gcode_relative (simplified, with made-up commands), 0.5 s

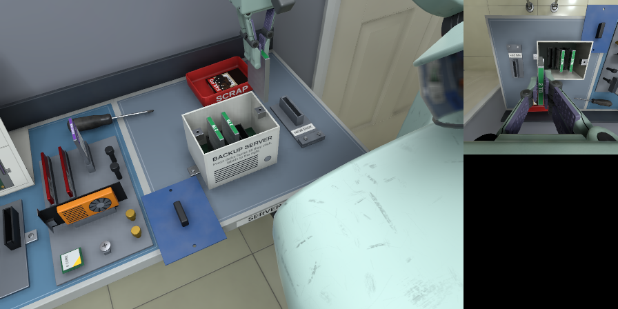R 588 -9 239, 0 0 -100, 0 100 0, 9. Camera 104 249 611, 60 -24 -77, -42 -91 -4

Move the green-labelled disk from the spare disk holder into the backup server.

G91 G1 X-9.9 Y28.2 Z-81.8 A0.0 B0.0 C0.0 S0.0
